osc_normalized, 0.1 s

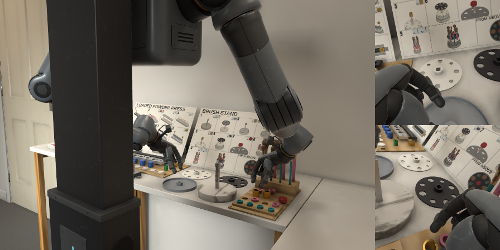R 476 -142 863, -31 22 -93, 67 74 -5, 21, tips 17 19 123, 26 69 124, 6 44 74, -13 40 66. L 384 165 872, 10 -41 -91, -93 -37 6, 21, tips 17 -20 123, 26 -70 125, 6 -44 74, -13 -40 66. Base. Camera -528 -605 1250, 77 61 -17, 62 -78 1

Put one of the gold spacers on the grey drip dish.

[0.002, -0.001, -0.004, 0.000, 0.000, 0.000, 0.56, 0.000, 0.000, 0.000, 0.000, 0.000, 0.000, 0.000, 0.000, 0.006, 0.000, 0.000, 0.000, 0.000, -0.010, -0.040, -0.003, -0.004, -0.012, 0.54, 0.000, 0.000, 0.000, 0.000, 0.000, 0.000, 0.000, 0.000, 0.000, 0.000, 0.000, 0.000, 0.000, 0.000, 0.000]
